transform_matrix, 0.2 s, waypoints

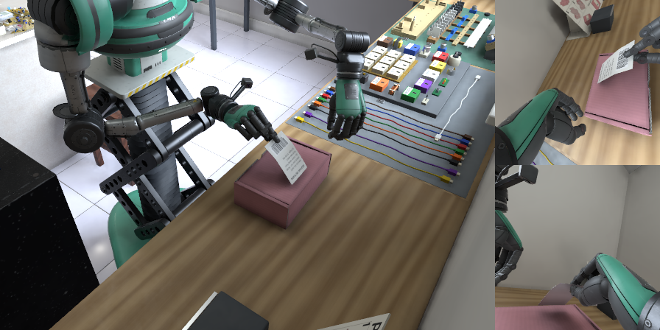R 451 -18 926, 88 -3 -48, 43 -39 81, 0, tips 16 40 123, 20 49 125, 6 45 63, -10 43 56, -22 42 51. L 529 138 898, -20 4 -98, -70 70 17, 13, tips 15 -33 124, 21 -61 126, 4 -61 125, -13 -61 121, -28 -64 109. Base. Camera 846 -684 1535, -43 61 -67, 81 59 2
right matrix: 0.214 0.429 0.878 0.451 0.920 -0.390 -0.034 -0.018 0.328 0.815 -0.478 0.926; gripper: 0.000; thumb: 0.016 0.040 0.123; index: 0.020 0.049 0.125; middle: 0.006 0.045 0.063; ring: -0.010 0.043 0.056; little: -0.022 0.042 0.051
left matrix: -0.688 -0.696 -0.204 0.529 -0.716 0.697 0.035 0.138 0.118 0.170 -0.978 0.898; gripper: 0.013; thumb: 0.015 -0.033 0.124; index: 0.021 -0.061 0.126; middle: 0.004 -0.061 0.125; ring: -0.013 -0.061 0.121; little: -0.028 -0.064 0.109
base: 0.000 0.000 0.000

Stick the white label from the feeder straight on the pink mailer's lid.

right matrix: 0.214 0.427 0.878 0.451 0.920 -0.390 -0.035 -0.018 0.327 0.816 -0.477 0.926; thumb: 0.022 0.052 0.119; index: 0.019 0.036 0.120
left matrix: -0.688 -0.695 -0.208 0.529 -0.716 0.697 0.036 0.138 0.120 0.174 -0.977 0.897; thumb: 0.016 -0.033 0.124; middle: 0.004 -0.059 0.125
